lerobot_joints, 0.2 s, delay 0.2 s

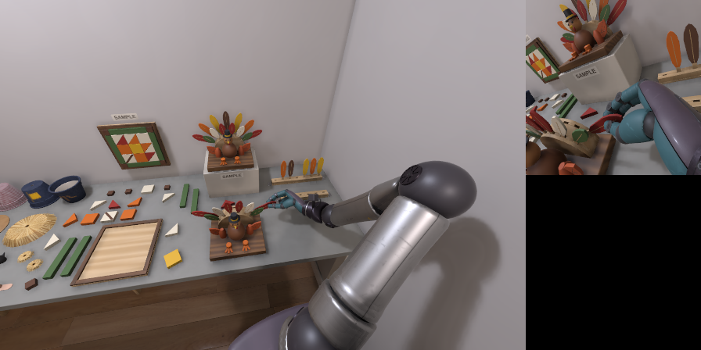R joints 69 45 33 117 85 52 -86, 499 -80 94, 27 88 -40, 96 -24 12, 0, tips 15 42 124, 24 56 125, 7 54 125, -10 43 55, -22 42 51. Torso joints 546. Base. Head -20 40. Camera 21 123 681, 72 -26 -64, -34 -94 0
{"j1.pos": 69.2, "j2.pos": 45.2, "j3.pos": 33.2, "j4.pos": 116.7, "j5.pos": 84.5, "j6.pos": 51.7, "j7.pos": -86.0, "grip.pos": 0, "thumb_x.pos": 15.5, "thumb_y.pos": 41.5, "thumb_z.pos": 124.2, "index_x.pos": 24.1, "index_y.pos": 55.6, "index_z.pos": 125.1, "middle_x.pos": 7.0, "middle_y.pos": 53.9, "middle_z.pos": 125.2, "ring_x.pos": -10.4, "ring_y.pos": 43.1, "ring_z.pos": 55.5, "little_x.pos": -22.0, "little_y.pos": 41.7, "little_z.pos": 50.5, "t1.pos": 545.5, "forward.pos": 0.0, "left.pos": 0.0, "turn_left.pos": 0.0, "pan.pos": -19.6, "tilt.pos": 39.9}

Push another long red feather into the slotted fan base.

{"j1.pos": 68.5, "j2.pos": 45.8, "j3.pos": 33.7, "j4.pos": 117.5, "j5.pos": 86.1, "j6.pos": 50.7, "j7.pos": -87.9, "grip.pos": 0, "thumb_x.pos": 17.4, "thumb_y.pos": 66.1, "thumb_z.pos": 113.2, "index_x.pos": 21.7, "index_y.pos": 44.9, "index_z.pos": 121.0, "middle_x.pos": 5.1, "middle_y.pos": 40.7, "middle_z.pos": 118.0, "ring_x.pos": -10.6, "ring_y.pos": 43.4, "ring_z.pos": 55.3, "little_x.pos": -21.6, "little_y.pos": 41.7, "little_z.pos": 50.5, "t1.pos": 545.4, "forward.pos": 0.0, "left.pos": 0.0, "turn_left.pos": 0.0, "pan.pos": -19.4, "tilt.pos": 40.0}
